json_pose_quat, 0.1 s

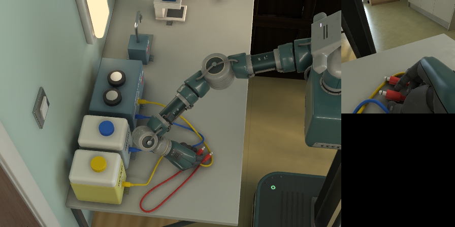R 438 59 16, -40 -50 -77, -78 62 0, 9, tips 15 30 124, 15 63 125, 6 44 74, -10 40 66, -21 39 60. Base. Camera 332 972 1736, 11 -52 -85, -99 -13 -4
{"arm": {"position": [0.438, 0.059, 0.016], "rotation": [0.306, 0.408, -0.848, 0.147], "gripper": 0.009, "thumb": [0.015, 0.030, 0.124], "index": [0.015, 0.063, 0.125], "middle": [0.006, 0.044, 0.074], "ring": [-0.010, 0.040, 0.066], "little": [-0.021, 0.039, 0.060]}, "base": [0.000, 0.000, 0.000]}

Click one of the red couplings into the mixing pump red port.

{"arm": {"position": [0.437, 0.060, 0.016], "thumb": [0.014, 0.029, 0.124], "index": [0.015, 0.064, 0.125], "little": [-0.021, 0.039, 0.059]}}
